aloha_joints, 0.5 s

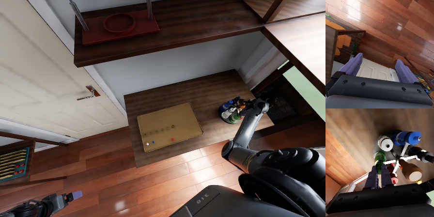R joints 2 11 68 88 13 -99 48, 184 -681 165, 0 0 -100, 78 -63 0, 14. L joints 11 85 -35 119 -71 -16 119, 301 438 252, 0 0 -100, 0 100 0, 94. Torso joints 772. Base. Head -31 66. Camera 211 -31 942, 35 -22 -91, -52 -85 0
[0.190, 1.478, -0.609, 2.085, -1.245, -0.281, 2.074, 1.00, 0.043, 0.197, 1.183, 1.527, 0.219, -1.731, 0.843, 0.15, 0.772, 0.000, 0.000, 0.000, -0.548, 1.144]

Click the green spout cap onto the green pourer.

[0.189, 1.483, -0.609, 2.085, -1.243, -0.279, 2.073, 1.00, 0.041, 0.177, 1.186, 1.519, 0.220, -1.704, 0.839, 0.00, 0.772, 0.000, 0.000, 0.000, -0.546, 1.144]
